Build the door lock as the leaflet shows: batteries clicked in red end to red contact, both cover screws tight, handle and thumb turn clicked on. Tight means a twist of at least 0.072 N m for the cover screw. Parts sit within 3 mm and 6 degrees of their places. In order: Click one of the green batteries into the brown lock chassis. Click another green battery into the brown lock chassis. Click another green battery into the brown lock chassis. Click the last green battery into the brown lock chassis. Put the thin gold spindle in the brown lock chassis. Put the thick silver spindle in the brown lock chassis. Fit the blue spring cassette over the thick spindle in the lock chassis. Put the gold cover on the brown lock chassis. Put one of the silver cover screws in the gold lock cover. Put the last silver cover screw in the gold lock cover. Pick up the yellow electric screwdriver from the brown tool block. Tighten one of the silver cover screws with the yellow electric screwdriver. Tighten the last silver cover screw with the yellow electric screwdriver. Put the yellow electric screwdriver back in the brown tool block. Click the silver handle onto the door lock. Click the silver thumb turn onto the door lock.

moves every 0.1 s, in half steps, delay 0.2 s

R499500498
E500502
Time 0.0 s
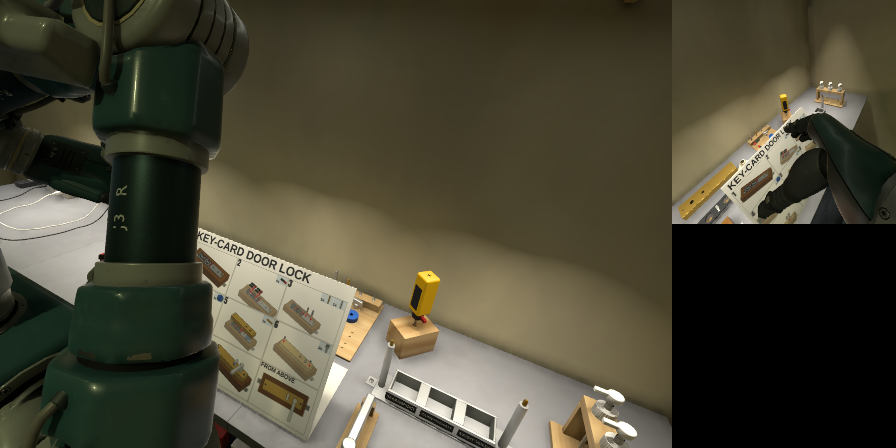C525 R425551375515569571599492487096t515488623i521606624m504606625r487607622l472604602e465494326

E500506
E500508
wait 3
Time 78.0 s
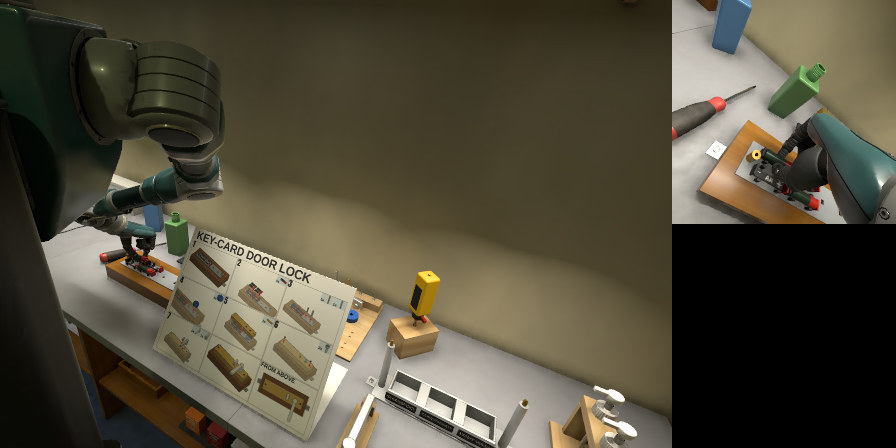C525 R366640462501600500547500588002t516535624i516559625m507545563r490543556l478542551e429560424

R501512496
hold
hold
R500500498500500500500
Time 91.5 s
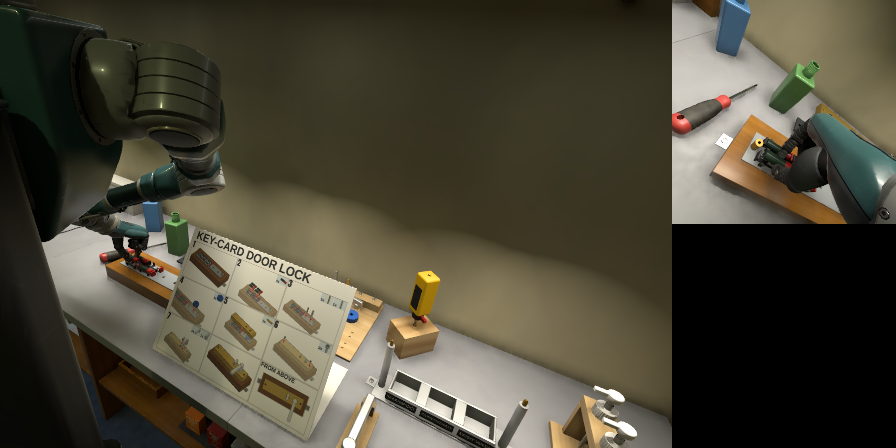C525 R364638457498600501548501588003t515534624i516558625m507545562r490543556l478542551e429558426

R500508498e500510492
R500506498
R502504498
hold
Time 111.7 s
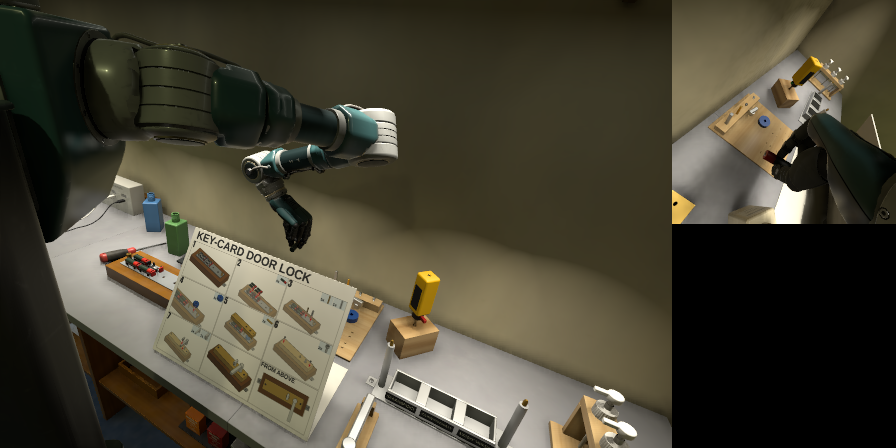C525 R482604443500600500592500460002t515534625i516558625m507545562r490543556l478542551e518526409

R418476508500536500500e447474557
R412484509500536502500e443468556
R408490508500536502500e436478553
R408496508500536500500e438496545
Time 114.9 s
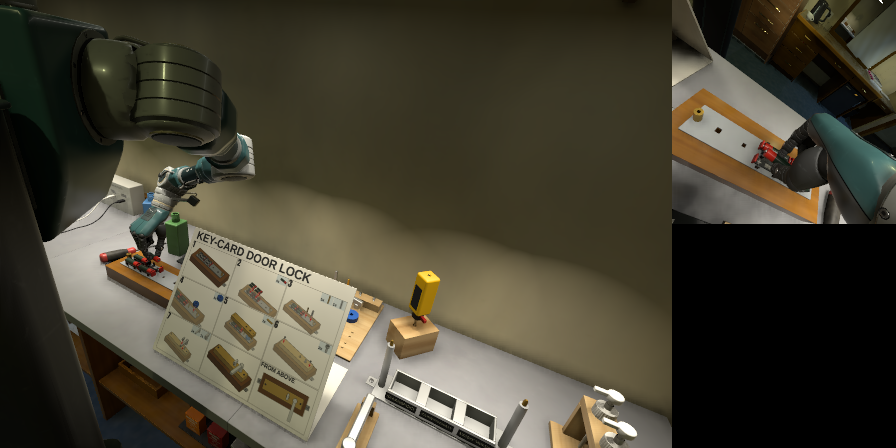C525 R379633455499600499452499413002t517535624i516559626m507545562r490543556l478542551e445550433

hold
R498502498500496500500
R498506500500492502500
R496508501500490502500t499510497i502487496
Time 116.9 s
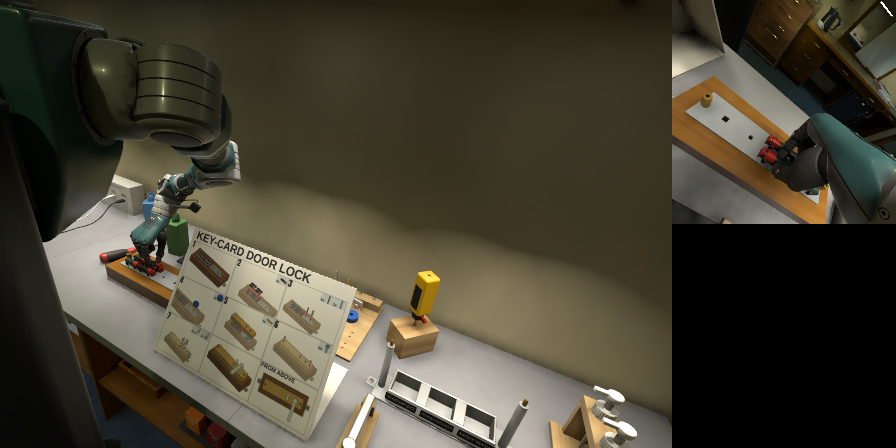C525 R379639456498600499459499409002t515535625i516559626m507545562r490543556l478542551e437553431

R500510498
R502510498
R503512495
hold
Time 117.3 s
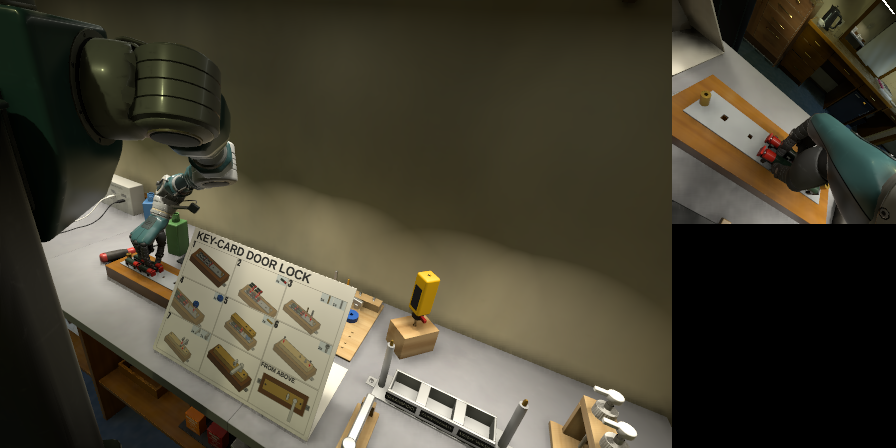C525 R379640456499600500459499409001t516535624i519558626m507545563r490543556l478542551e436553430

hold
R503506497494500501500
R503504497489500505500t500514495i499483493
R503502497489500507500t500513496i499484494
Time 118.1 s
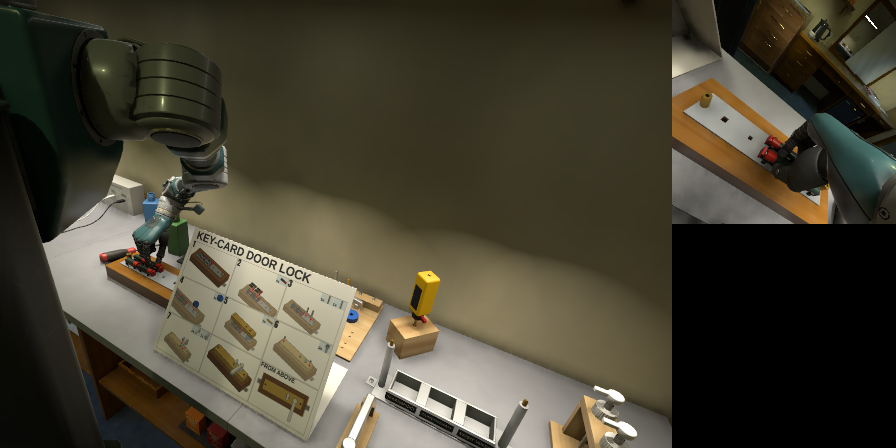C525 R379640456494599492459490409002t515535624i516558626m507545563r490543556l478542551e431555428

hold
hold
R499500496502504500500
R499498494504508499500
R501496494504510499500
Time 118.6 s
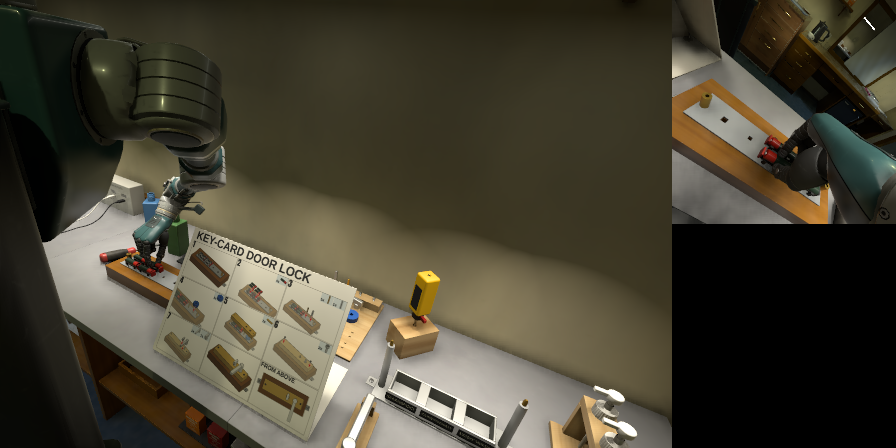C525 R379640456494599491459490409002t515535625i516558626m507545563r490543556l478542551e430555428

R499496494504508499500
hold
Rt503512496
hold
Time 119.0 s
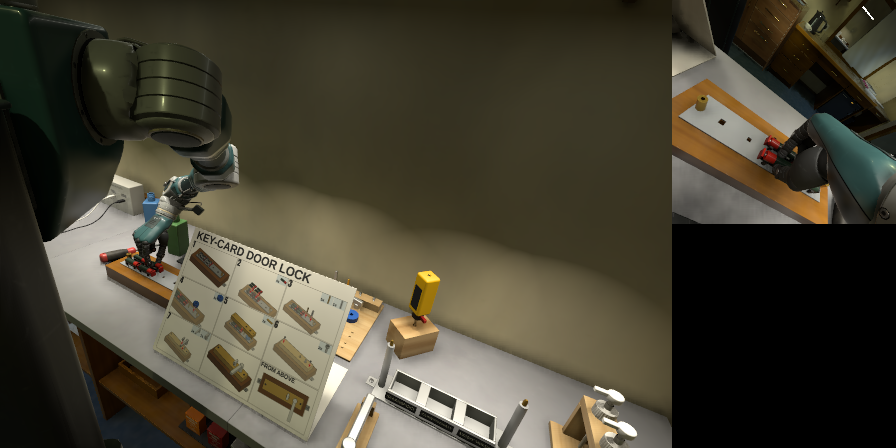C525 R379639456495600495454493412002t514535625i516558626m507545563r490543556l478542551e438555430

hold
R499498494500504498500
R499498494499506496500
R499498494497506497500
Rt503510497i501491497
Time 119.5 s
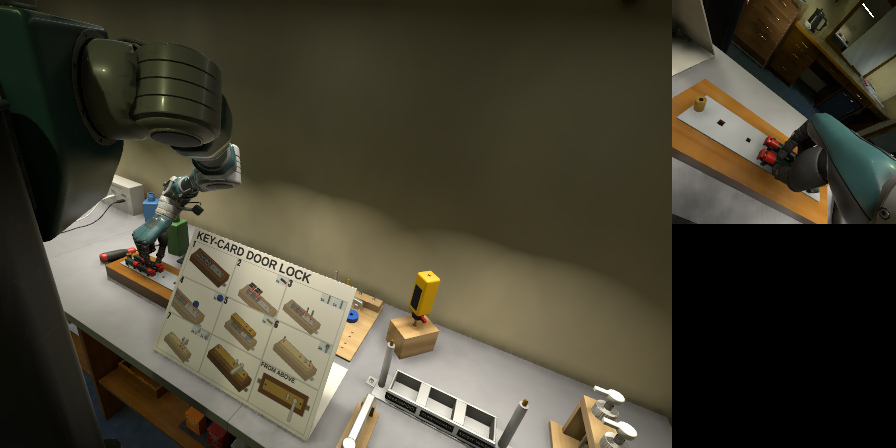C525 R379639455495600495453493412002t514534625i516557625m507545563r490543556l478542551e438555430

Rt501503499i500497499
R499498494500502500500t501500500i500501500
Rt501499500i500502500
R499500496t501499500i500503500
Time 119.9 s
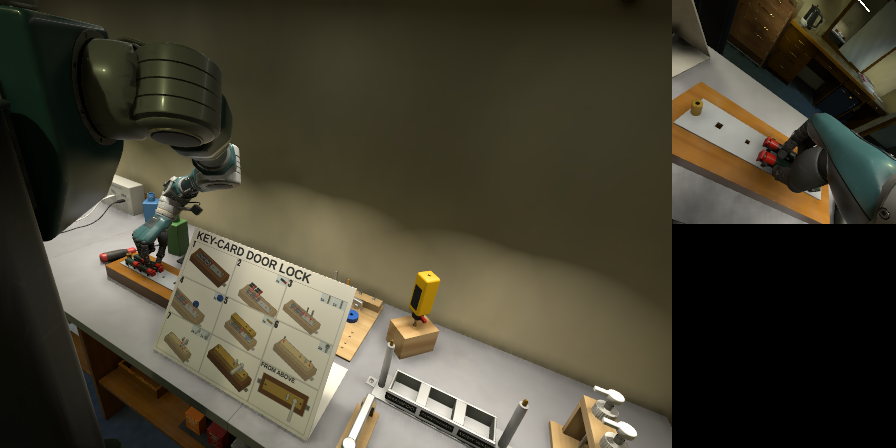C525 R379639455497600493450492414003t514533625i516557625m507545563r490543556l478542551e438555430

Rt501499500
Rt500498500i499504500
Rt500498499
Rt500499500i499505501
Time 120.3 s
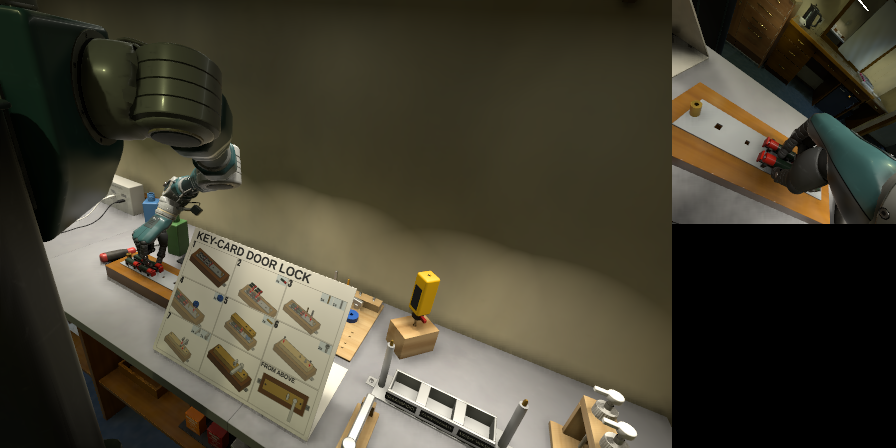C525 R379639455496600493450492414007t514530625i516559625m507545563r490543556l478542551e438555430

Ri499505501
Ri499505501
R497494497503498497500i499506501
R497488495505496497500
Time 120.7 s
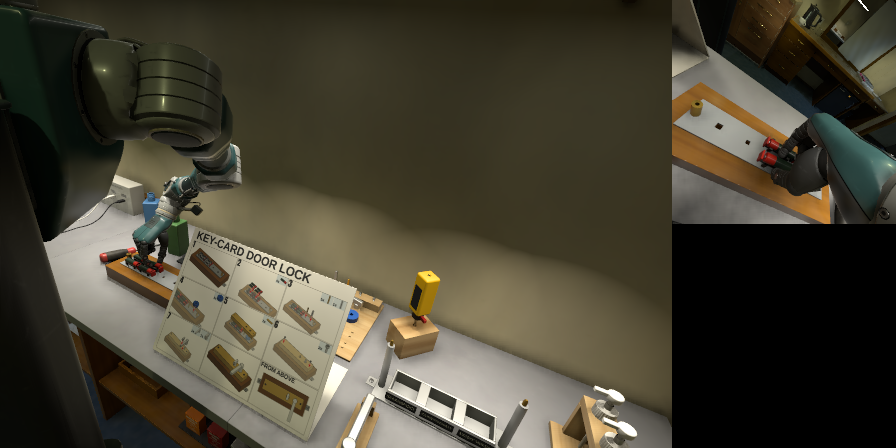C525 R379639455496600493450492414009t514529625i516560625m507545563r490543556l478542551e438555430

R499486496506496499500
R500488498505496497500i499504501
R500488500507496496500i500501500m500500502r500499501l500499501
R498490498t500501500i500498500m500501504r500499502
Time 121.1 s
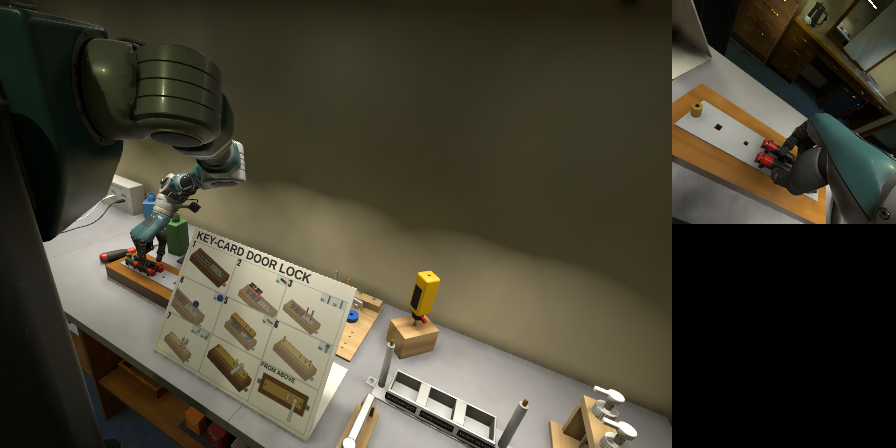C525 R379637455499600497452497412011t514529625i515565626m507545563r490543556l478542551e441553431

R500492498t501501500m500500505r500498506l501498505
R500496498502500500500m500500504r500499504l501499504
Rt501501499m500498505r500497504
Rt500505500i500496500m499499506r500499506l500500505
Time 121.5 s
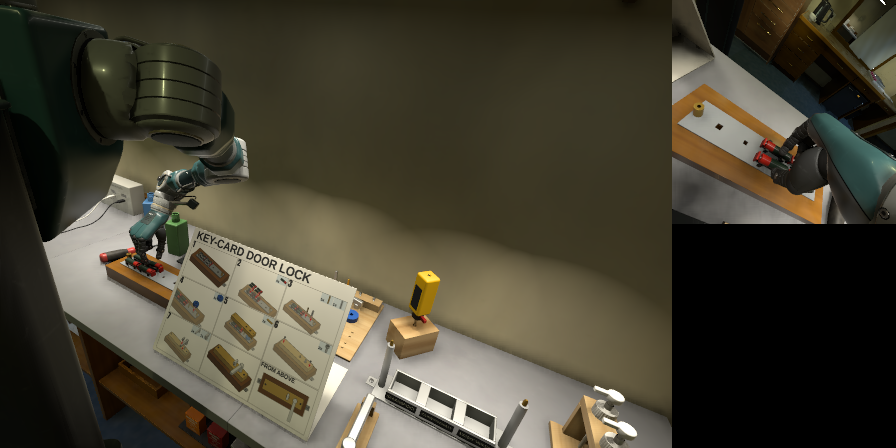C525 R379636455500600500453499412010t515530625i515564626m507545568r490541561l478539555e442551432

Rt500506500i501493500
Ri501493500r500501503
Rt500506500i501493500m500500501l501500501
Rt500506499i501493499
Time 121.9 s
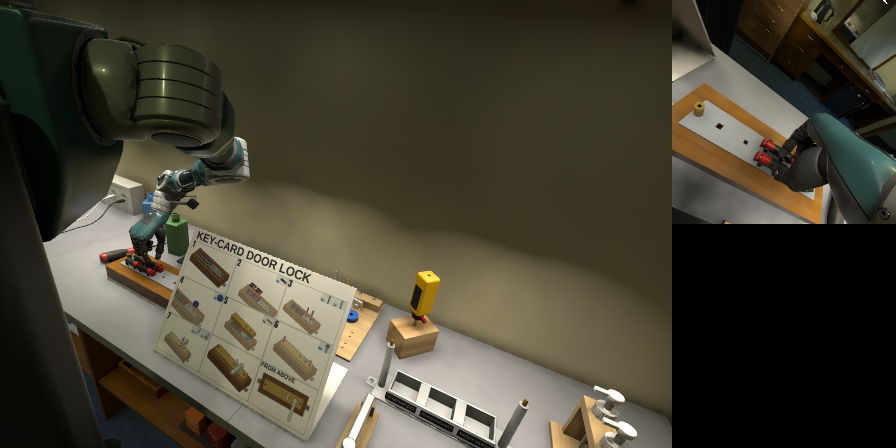C525 R379636455500600500453500412002t515534625i516559626m506544574r490540566l478539559e442551432

Rt500506499
Rt500503499i500496499
Rt501506498i501493498m500500498r500500498l500500499
Rt501510496i502489496m500500497r500500497l500500497
Rt501511496i502488495m500500497r500500497
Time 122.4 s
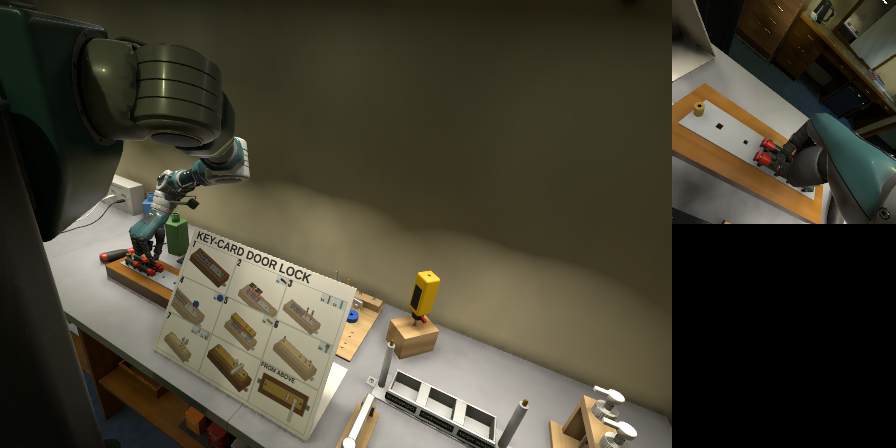C525 R379636455500600500453500412000t515540624i516553626m506544574r490540566l479539560e442551432

Rm500500497r500500497l501500497
R499500496m500500497r500500497l501501498
R499502496500498498500m500500497r500500497l501501498
R497506495m500500497r500500497l500500498
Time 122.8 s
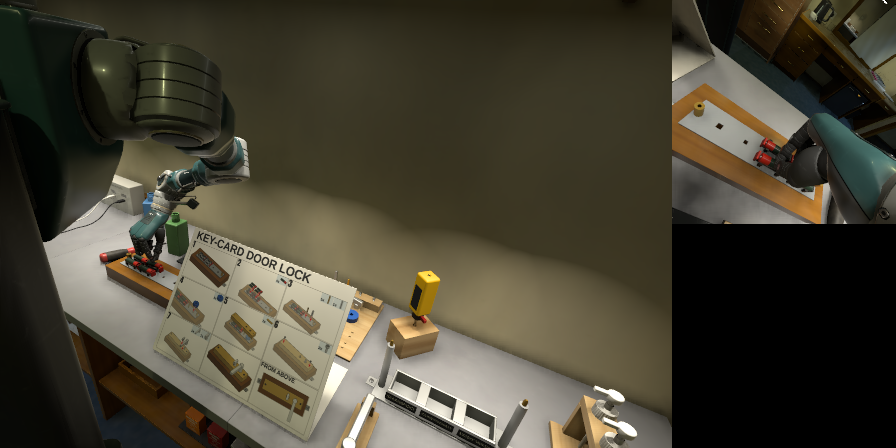C525 R379636455500600500453500412000t515541624i517551625m506544570r490540562l479540556e442551432

R497506495m500500497l500500498
R499506496m500500497r500501497l500500498
R500506498m500500497l500501498
R499506496r500501498l500501498
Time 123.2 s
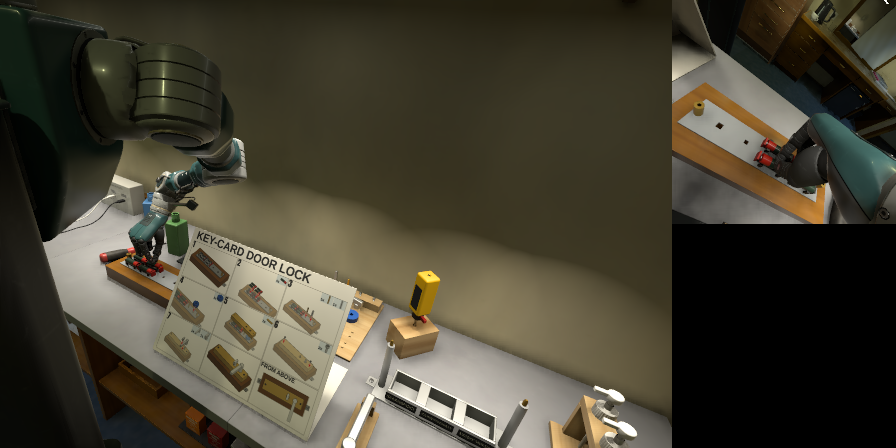C525 R379637455500600500454500411000t515541624i517551625m506544566r490540559l479540553e441552432

R499508496m500501498r500501499
R499512496r500501499l500501499
R499512496
R500514498r499501499
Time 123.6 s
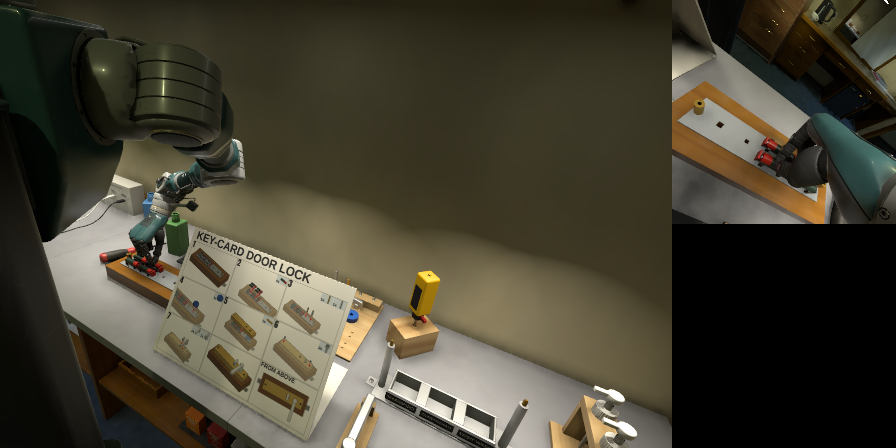C525 R379638455500600500454500411000t515541624i517551625m506544563r490541557l478541551e440552431

R499510496r499501499
Rt501509497i502491497
Rt501510497i502490497r500501500
Rt501511496i502489496
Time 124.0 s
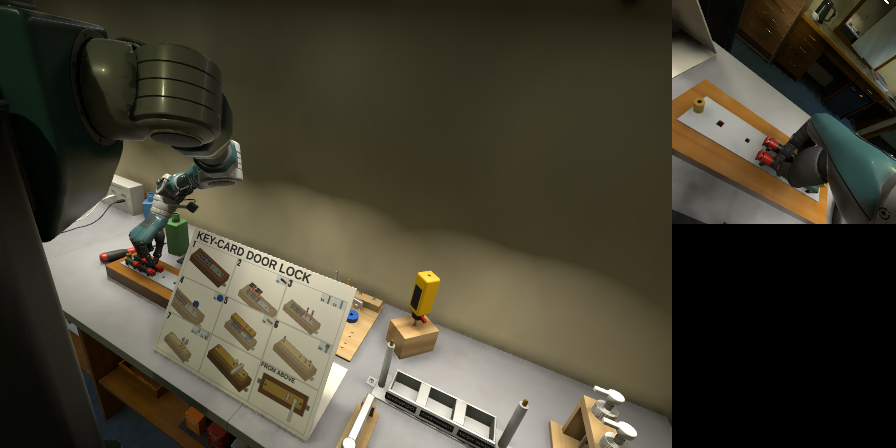C525 R379639455500600500454500411000t515541624i517551625m506545563r490543556l478542551e439553431

hold
hold
R501504496
R503486497502498500500
R508468498502494500500
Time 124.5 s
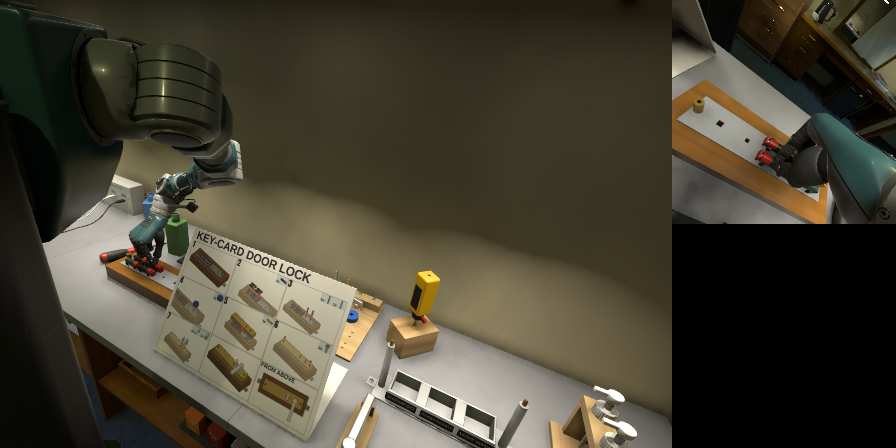C525 R379639455500600500454500411000t515541624i517550625m506545563r490543556l478542551e439553431

R521468501500484500500t501506498i500495498m500500502r500499502l500499501
R533484503498472500500t501496500i499506500m500499507r500496504l501499503
R542496503498464500500t500490500i498513500m500500508r500498508l501498507
R542498505500462500500t500489500m500499504r500499507l501498506
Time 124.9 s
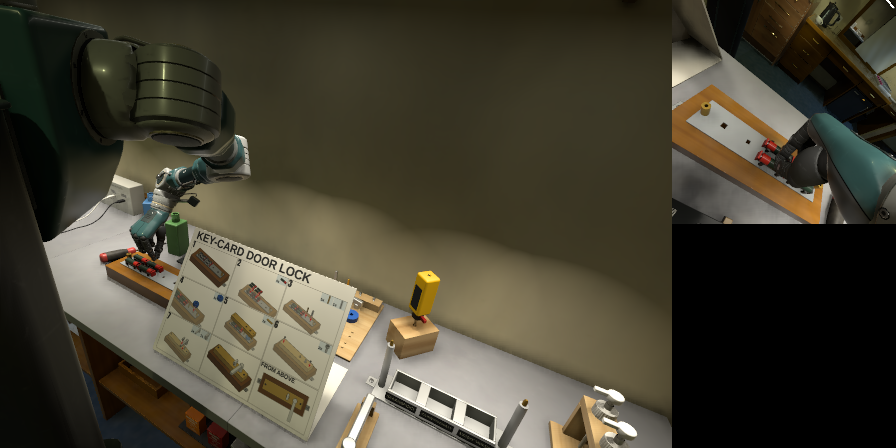C525 R381634456500600501459501409000t515541624i517551625m506545563r490543556l478542551e443550433

R545498508500464498500i499509500m500500502
R545498508500464498500m500500502r500500502l500500502
R544498506500462500500
R544498506500462500500m500500502r500500501l500500501
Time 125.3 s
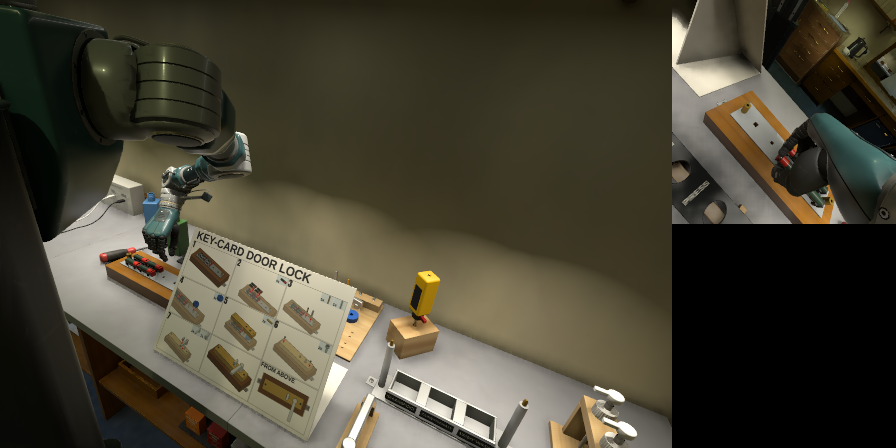C525 R391634457500600500485500401008t515530624i515563625m506544570r490540565l479539558e443549434

R544498504500464498500m500500502
R544498504500464498500
R540498505500466498500
R534498505500472500500
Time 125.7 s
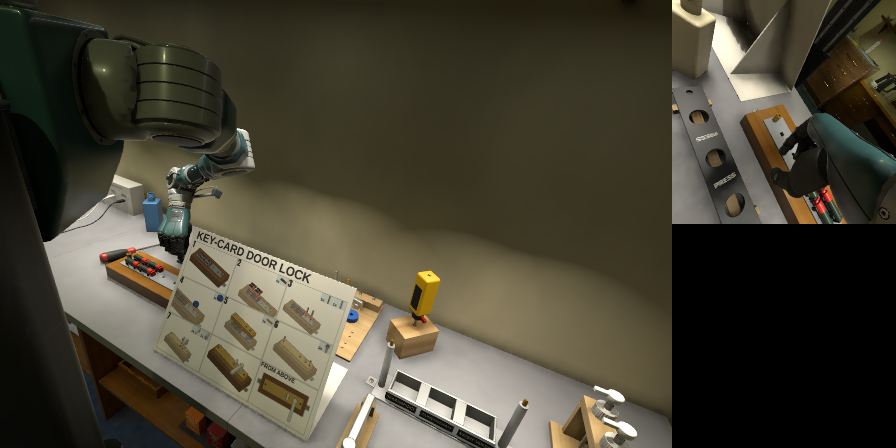C525 R402634460500600500517500401010t515529624i515564625m506544574r490540566l479539559e445547435

R525498503500478500500
R518498500500484498500
hold
R502500498
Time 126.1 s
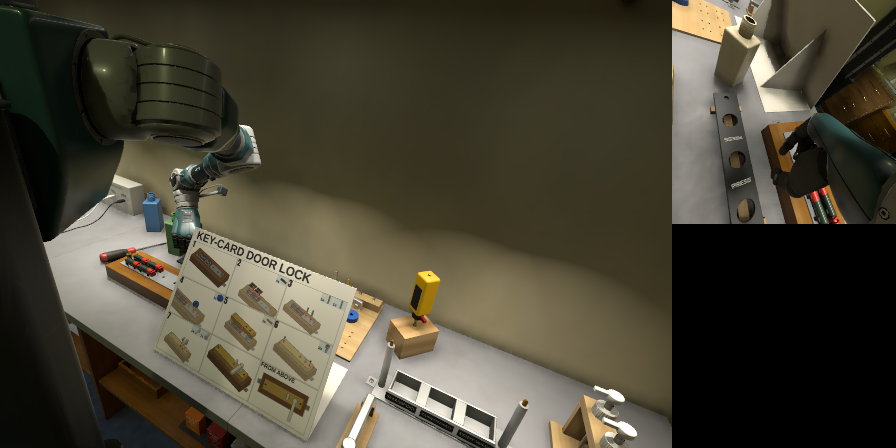C525 R409634461500600500536500407010t515529624i515564625m506544574r490540566l479539559e447545436

hold
hold
B500500499
B502504491
B506511475
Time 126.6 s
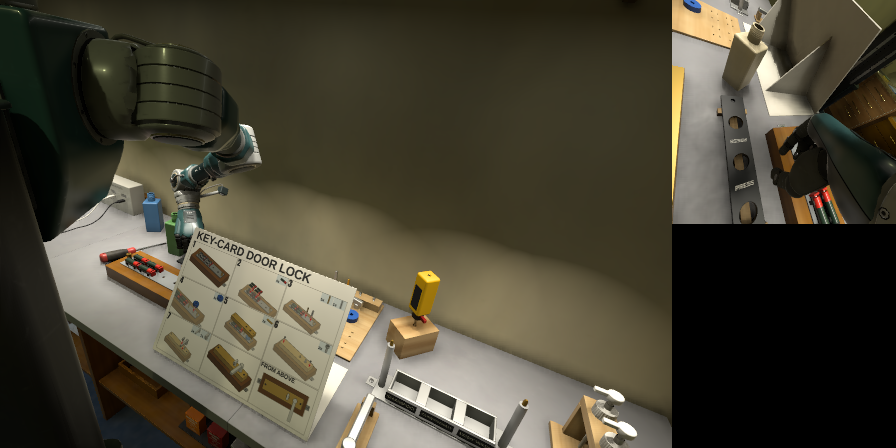C525 R410634461500600500538500407010t515529624i515564625m506544574r490540566l479539559e447545436

B511518458
B514524445
B516527438
B517528435
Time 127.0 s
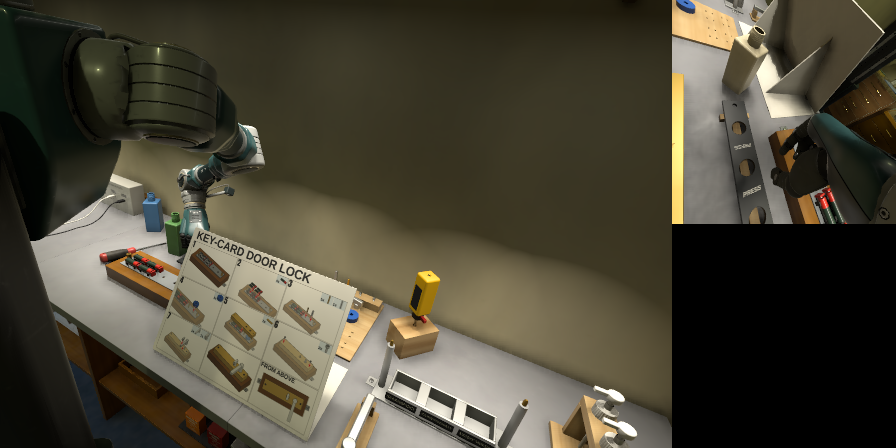C525 R414634462500600500531500405010t515529624i515564625m506544574r490540566l479539559e449546435

B517527437
B514523444
B511518457
B507511474
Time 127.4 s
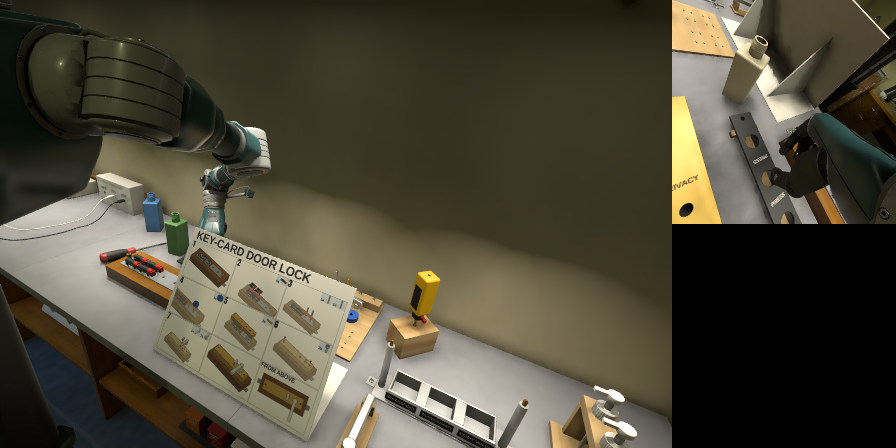C525 R425634466500600500513500401010t515529624i515564625m506544574r490540566l479539559e455546431

B503504490
hold
hold
hold
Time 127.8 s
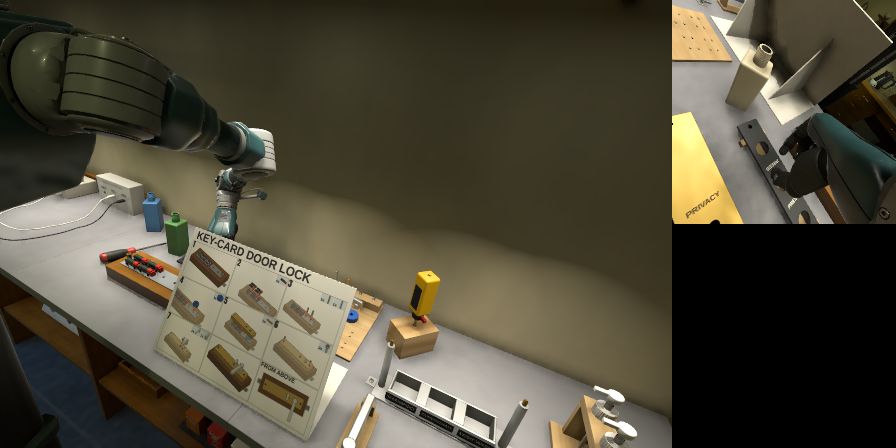C525 R431634467500600500503500400010t515529624i515564625m506544574r490540566l479539559e458545430

hold
hold
hold
hold
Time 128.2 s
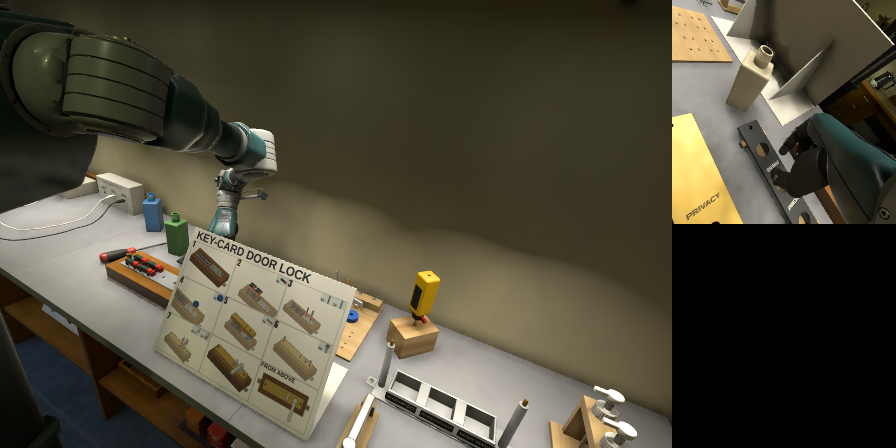C525 R431634466500600500504500400010t515529624i515564625m506544574r490540566l479539559e457545430

R500496496500498500500
R506488494500492500500
R512478490500484500500
R520466487500476500500
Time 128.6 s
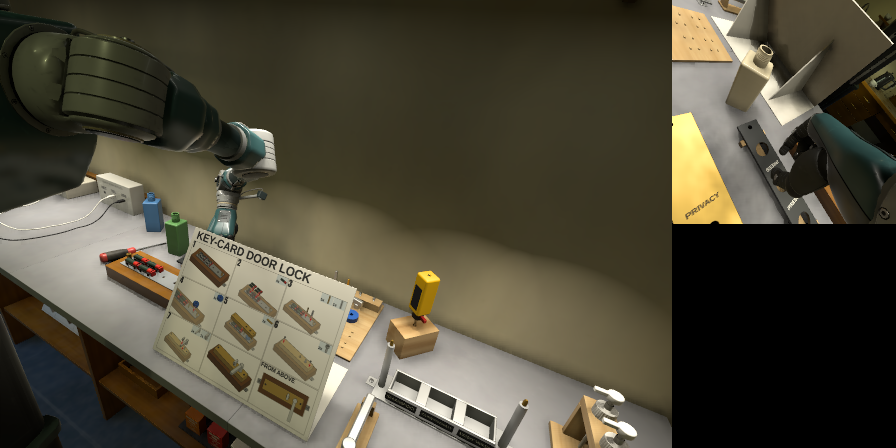C525 R431634466500600500504500400010t515529624i515564625m506544574r490540566l479539559e458545430

R527460483500470500500
R530454481500464500500
R532452479499462498500
R530452481497464499500
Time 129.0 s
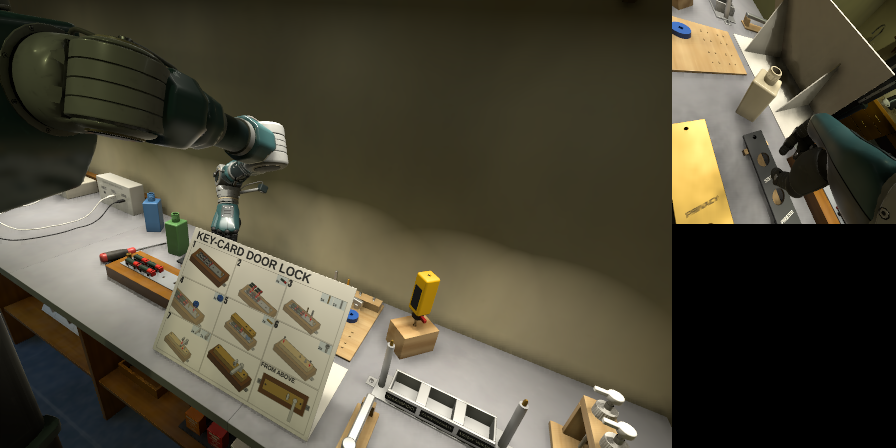C525 R436627464500600500521500402010t515529624i515564625m506544574r490540566l479539559e465540429

R530452481497464499500
R530452481500464500500
R530454481500464500500
R535458480497464499500
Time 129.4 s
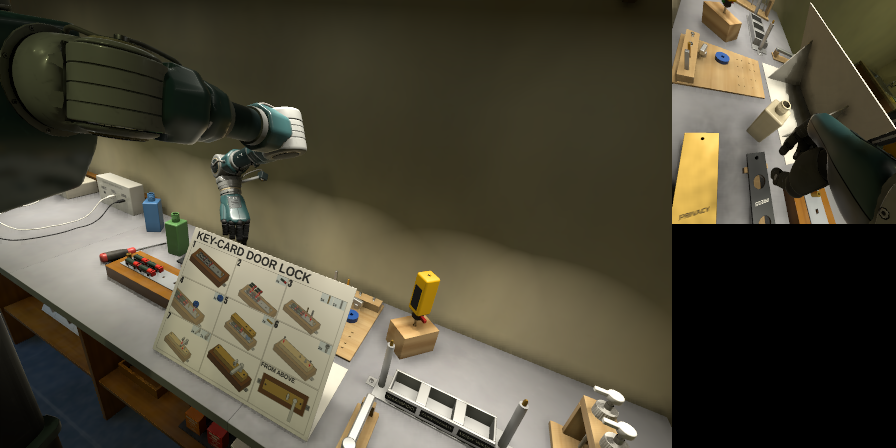C525 R443617460500600500548500412010t515529624i515564625m506544574r490540566l479539559e474531428

R537464483497464499500
R540470484500464500500
R542474485500462500500
R548478486499462498500
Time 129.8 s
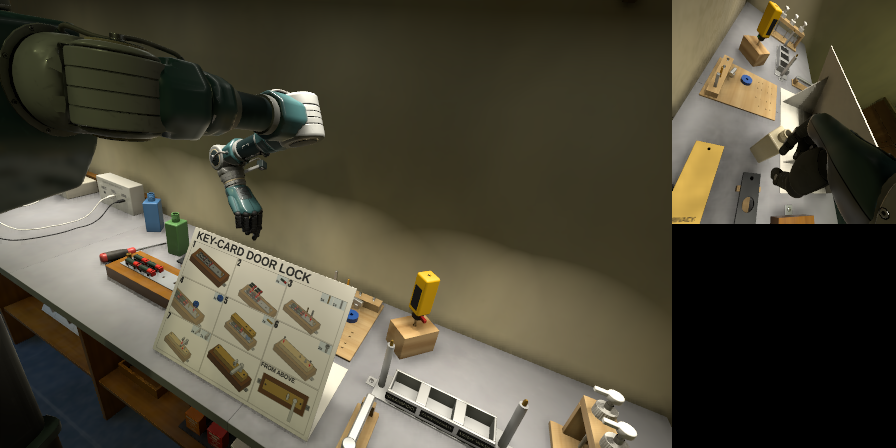C525 R452607456500600500573500431010t515529624i515564625m506544574r490540566l479539559e485521423

R551486486499464498500
R552492488500464500500
R555496489500464500500
R556498488499464498500
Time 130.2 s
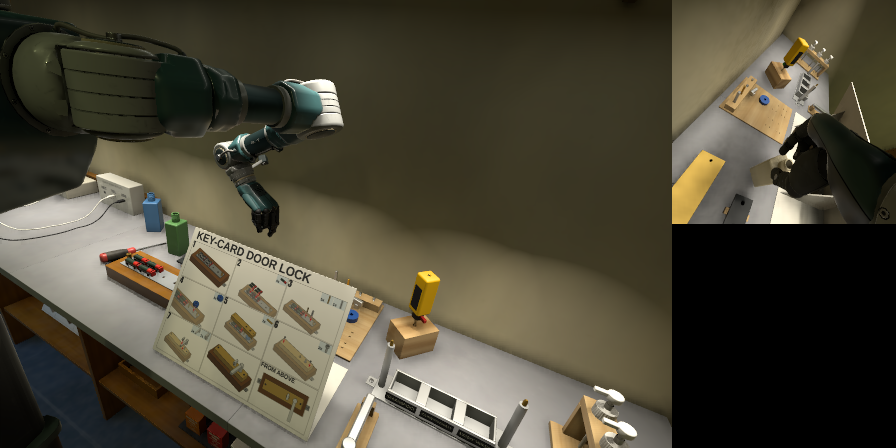C525 R462603453500600500587500451010t515529624i515564625m506544574r490540566l479539559e491517418

R557498489499464498500
R557498489500462500500
R557498489500462500500
R556500488500464500500e544502436
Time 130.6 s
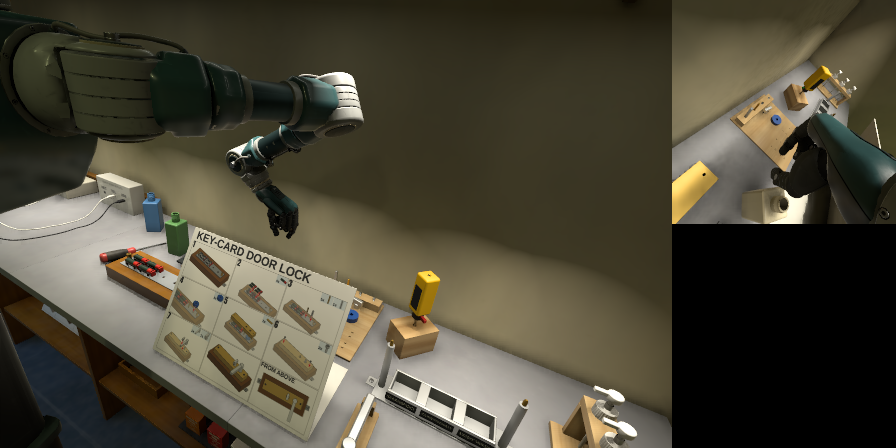C525 R475603451500600500597500477010t515529624i515564625m506544574r490540566l479539559e500513409

R557500489500464500500
R556504490500464500500
R552508493500464500500
R551514494502462499500
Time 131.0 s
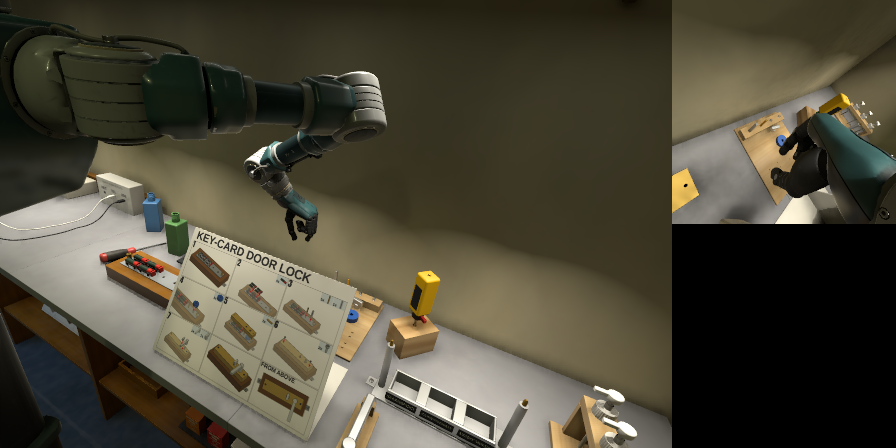C525 R488603449499600499600501505010t515529624i515564625m506544574r490540566l479539559e509512396

R548518498502462499500
R547526499500464500500
R543530501500464500500
R542536502500464500500
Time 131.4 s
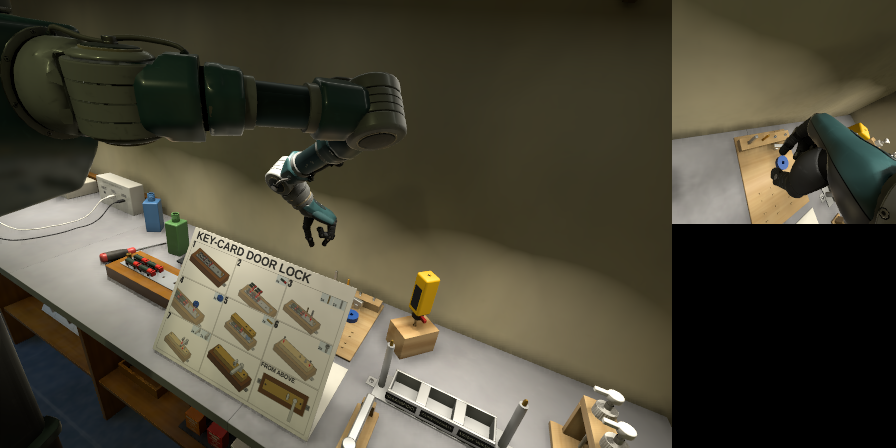C525 R500606448500600500594500534010t515529624i515564625m506544574r490540566l479539559e515512383

R538540504500464500500e509538451
R537542505500464500500e508544457
R542544502502464499500
R538542507503462501500e501518487
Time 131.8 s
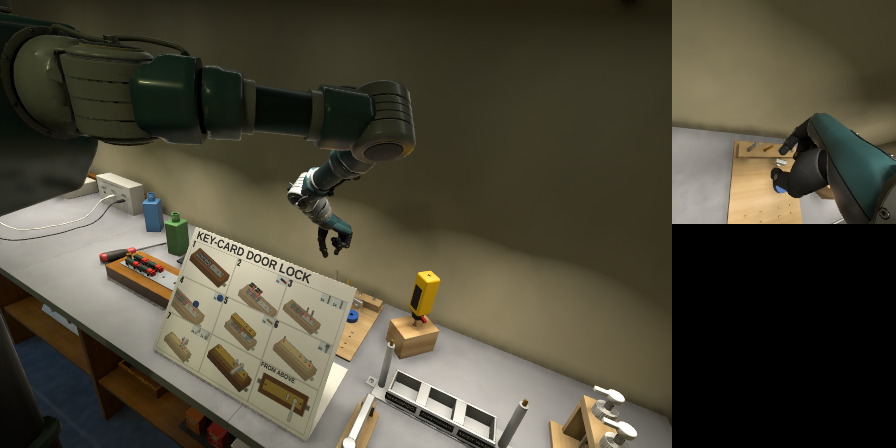C525 R509614450500600499581501558010t515529624i515564625m506544574r490540566l479539559e517516375

R536542508501464502500e500520488
R535538506501466502500e498516501
R530534502502470499500e497516507
R521524503502478499500e497518507
